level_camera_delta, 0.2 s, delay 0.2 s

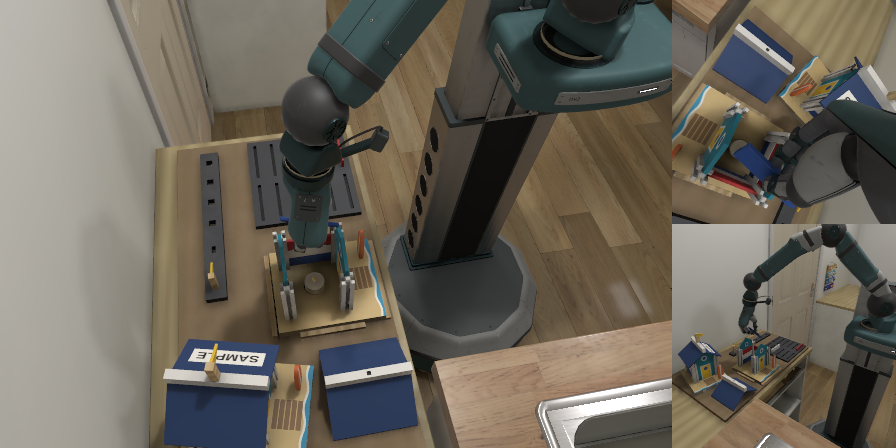R -34 644 433, -8 85 52, -11 51 -85, 3, tips 15 37 124, 21 55 125, 4 56 125. Base. Camera 1741, 0 83 56, 100 -1 0

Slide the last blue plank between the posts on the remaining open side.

R514509437506472496497t501502500i500498499m500499500 B500500500
